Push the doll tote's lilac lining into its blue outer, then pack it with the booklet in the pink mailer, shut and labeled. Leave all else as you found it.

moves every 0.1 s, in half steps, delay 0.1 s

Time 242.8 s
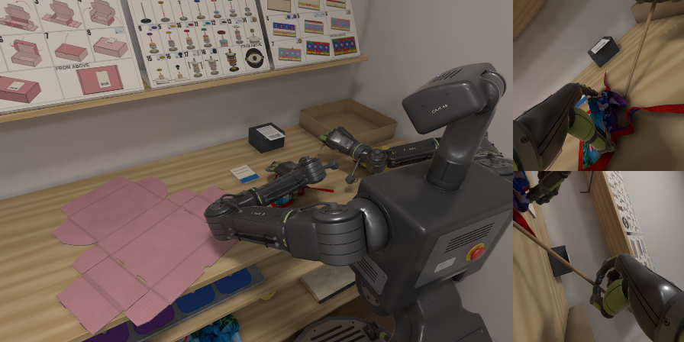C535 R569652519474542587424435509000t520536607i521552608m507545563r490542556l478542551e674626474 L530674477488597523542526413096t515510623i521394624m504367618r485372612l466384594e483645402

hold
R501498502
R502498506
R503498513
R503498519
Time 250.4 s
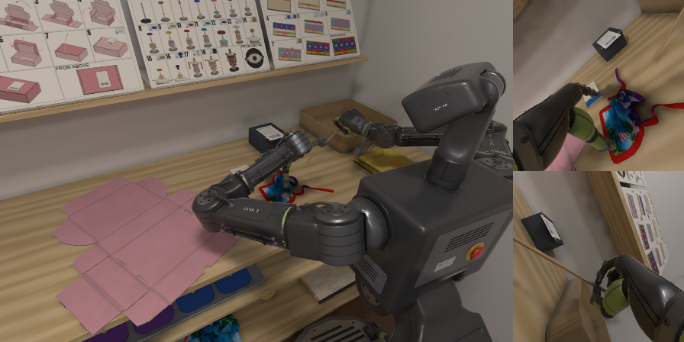C535 R587646540487562578432437538000t520536607i521552608m507545563r490542556l478542551e682617471 L522660472497600506544507411096t515507623i521394624m504367618r485372612l466384594e477635400

R501498510
R500498500500500500500
R500498497
R500498497
Lt501498501l499498498
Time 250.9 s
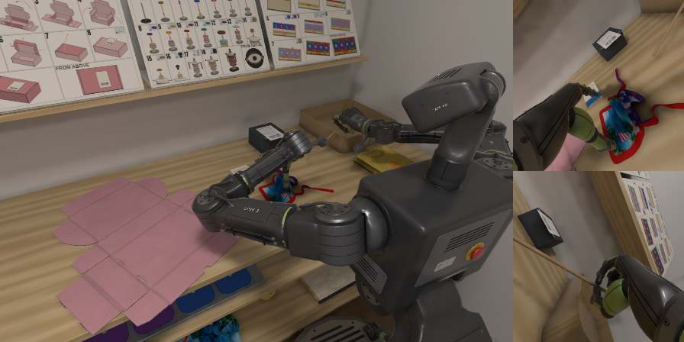C535 R587647543487563577432438539000t520536607i521552608m507545563r490542556l478542551e681617471 L522660472497600506544507411096t515507623i521394624m504367618r485372612l466384594e477635400

Lt502499501i501500500m500501500r500501501
Lt501501500m501508503r500524509l500505504
Lt499503500i502500500m502517506r502566501l506541513
Lt498504499i502500500m502522506r505582466l512571493
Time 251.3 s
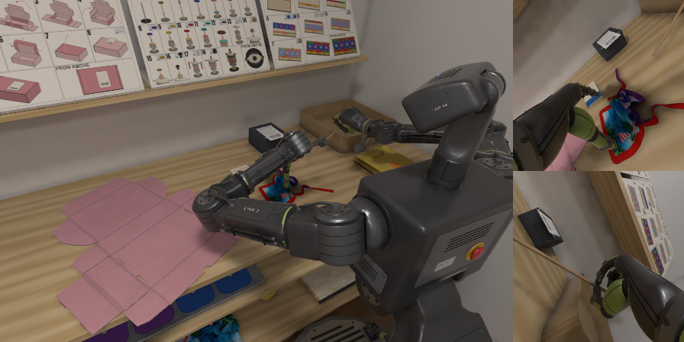C535 R587647543487563577432438539000t520536607i521552608m507545563r490542556l478542551e681617471 L522660472497600506544507411096t517507624i522394624m504373620r485388619l467389597e477635400

Lm502517504r505557450l511565463
Lt499503499r503520460l505532458
Lt500502500l501506476
Lm500501500r500501494l501500491
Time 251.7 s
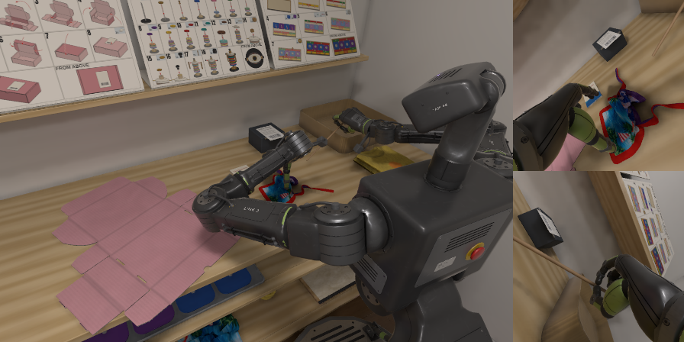C535 R587647543487563577432438539000t520536607i521552608m507545563r490542556l478542551e681617471 L522660472497600506544507411096t515512623i523394624m507393625r490460571l479461565e477635400

Lr500499495l500500495
Lt500494501i500508501m500506500
Lt500487501i500516501m500512500
L497500497t500486501i500514501m500512500
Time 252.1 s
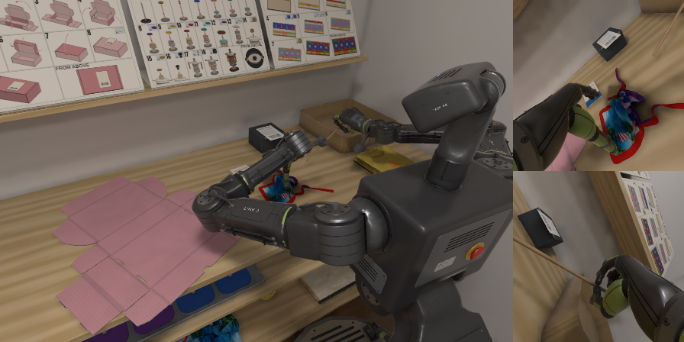C535 R587647543487563577432438539000t520536607i521552608m507545563r490542556l478542551e681617471 L522660472497600506544507411096t515509623i523400625m507397625r490460566l479461560e477635400

L497502497499502498500i500512500m500512500
L497504497i500512500m500512500
L495504497t500496498i500511500m500512500
L495504497497500500500t500490500i500510500m500512500
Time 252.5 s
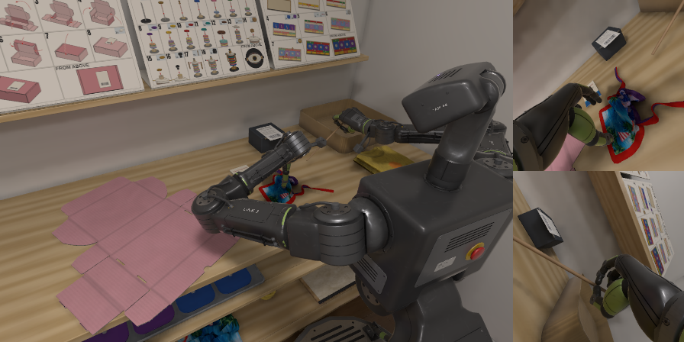C535 R587647543487563577432438539000t520536607i521552608m507545563r490542556l478542551e681617471 L521661472497600506543506410066t515496625i523418625m507414625r490459566l478461560e476635399

L497504497t500488500i500505500m500510500
L497502497499502498500t500488500i500503500m500505500
L497504497t500498500i500503500
L497504497t501485498i499510499m499509498r500500498l500499498
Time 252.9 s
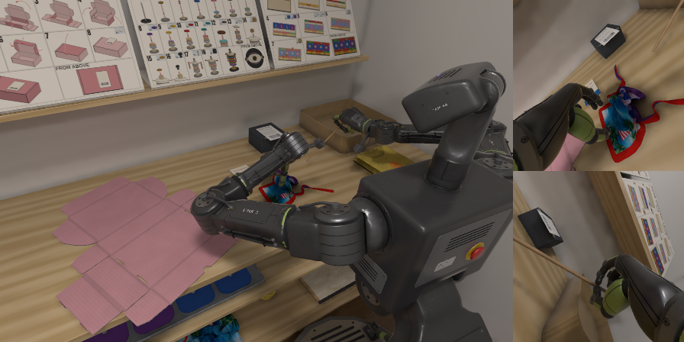C535 R587647543487563577432438539000t520536607i521552608m507545563r490542556l478542551e681617471 L520662471498600504543505410043t515483624i523426626m507424625r490459566l478461560e476636398

L496504495497500500500t500496499i500503499m500503499r500501500l501500500
L495504497t501484497i500505498m500507498r500500498l501500498
L496504498499502498500t499505501i501494501m500496502r500500501l500500501
L496504498499502498500m500496501
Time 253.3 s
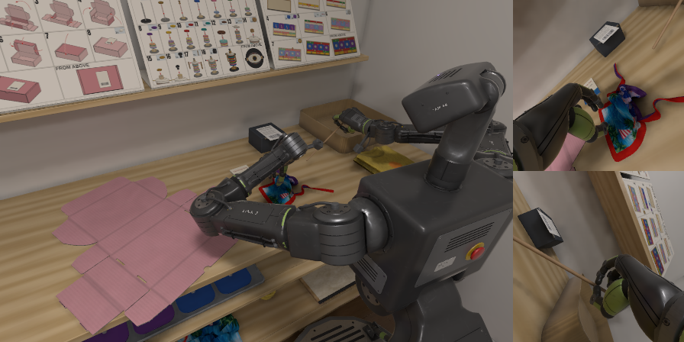C535 R587647543487563577432438539000t520536607i521552608m507545563r490542556l478542551e681617471 L520663471498600503543503410026t516472623i523432624m506431624r490460564l479461558e476636397

L495504497m500495501
L496504495499500498500
L497504497
L496504498497502500500
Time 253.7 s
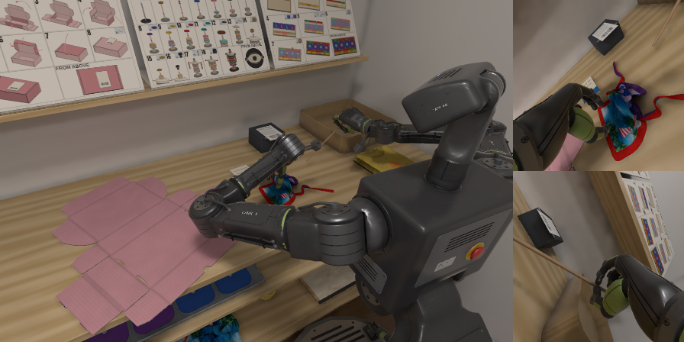C535 R587647543487563577432438539000t520536607i521552608m507545563r490542556l478542551e681617471 L519665471500600502542502409040t515480624i524426626m506426625r490460566l478461560e475636396

L496504498
L497502497
L499502496
hold
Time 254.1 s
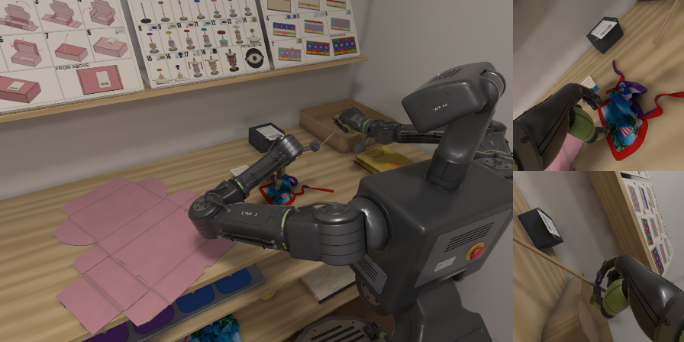C535 R587647543487563577432438539000t520536607i521552608m507545563r490542556l478542551e681617471 L518666470500600500541500409040t515481624i524426626m506425625r490460566l478461560e475637395

hold
L499498498
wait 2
L500504497
L500512494
L499520490
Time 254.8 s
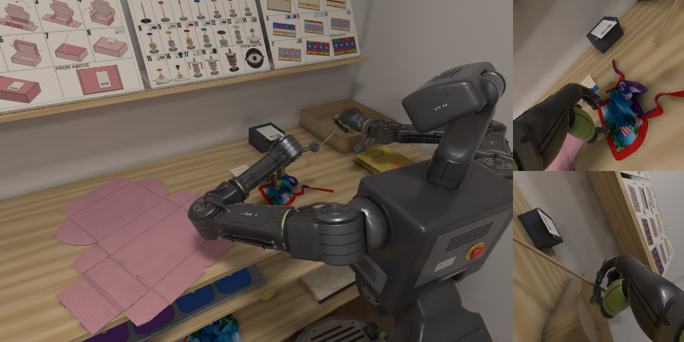C535 R587647543487563577432438539000t520536607i521552608m507545563r490542556l478542551e681617471 L518667470500600500541500409040t515481624i524426626m506425625r490460566l478461560e475638395

L498528486
L497530487
L498528491
L500526494
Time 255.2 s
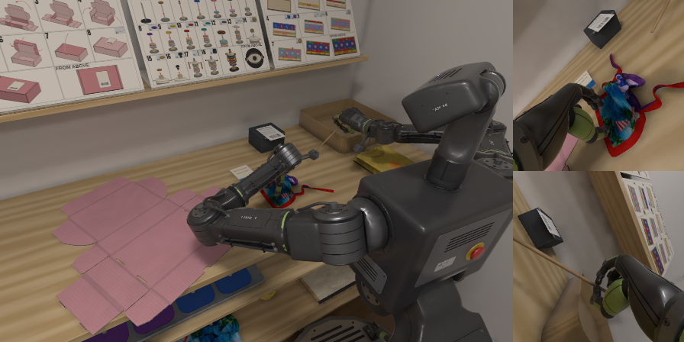C535 R587647543487563577432438539000t520536607i521552608m507545563r490542556l478542551e681617471 L518672468500600500541501409040t515481624i524426626m506425625r490460566l478461560e474640392

L500522494
L500514497
L500506500
L499504498
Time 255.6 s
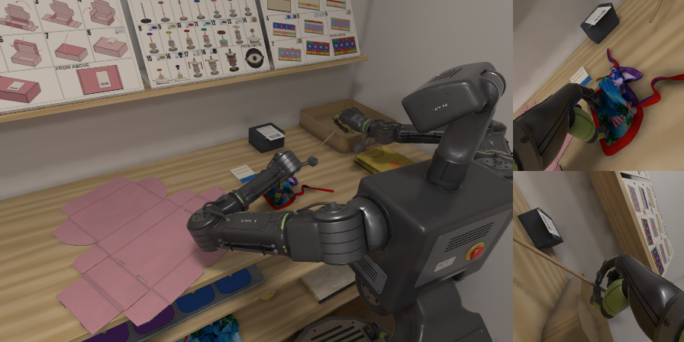C535 R587647543487563577432438539000t520536607i521552608m507545563r490542556l478542551e681617471 L518677468500600501541501409040t515481624i524426626m506426625r490460566l478461560e474642391

hold
hold
Lt501494500i500506500m500504501
L500504497
Li500507500m500505500
